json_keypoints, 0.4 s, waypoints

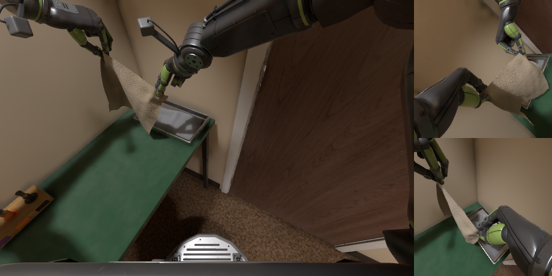R 525 146 240, -13 54 -83, 99 10 -9, 0, tips 16 40 125, 24 50 126, 8 49 126, -10 43 56, -22 42 51. L 582 299 328, 34 6 -94, -52 84 -14, 0, tips 15 -41 124, 25 -50 126, 6 -52 125, -10 -43 56, -22 -42 51. Base. Head 0 52. Camera 98 3 553, 62 0 -79, 0 -100 0
{"right": {"points": [539.8, 81.5, 339.6, 514.6, 145.4, 240.7, 534.4, 147.4, 238.9], "thumb": [15.8, 40.4, 125.2], "index": [24.2, 50.3, 125.6], "middle": [7.7, 48.8, 125.9], "ring": [-10.4, 43.1, 55.8], "little": [-21.9, 41.8, 51.0]}, "left": {"points": [541.0, 292.1, 440.6, 576.8, 307.1, 326.6, 587.2, 290.3, 329.4], "thumb": [15.0, -40.9, 124.2], "index": [24.7, -50.2, 125.7], "middle": [6.5, -51.7, 125.4], "ring": [-10.3, -43.2, 55.9], "little": [-21.9, -41.6, 50.7]}, "base": [0.0, 0.0, 0.000], "head": [0.001, 0.906]}

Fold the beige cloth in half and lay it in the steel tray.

{"right": {"points": [522.0, 89.3, 367.3, 505.0, 137.4, 258.2, 525.0, 136.7, 256.6], "thumb": [16.2, 55.6, 119.7], "index": [22.4, 44.1, 122.6], "middle": [5.8, 41.8, 122.6], "ring": [-10.6, 43.4, 55.5], "little": [-21.2, 40.9, 51.9]}, "left": {"points": [557.5, 295.3, 433.9, 578.3, 308.8, 316.1, 590.5, 293.0, 318.1], "thumb": [16.4, -51.9, 119.5], "index": [22.2, -43.1, 122.9], "middle": [5.5, -45.8, 122.0], "ring": [-10.4, -43.4, 55.8], "little": [-21.5, -41.6, 50.6]}, "base": [0.1, 0.0, 0.000], "head": [-0.016, 0.894]}
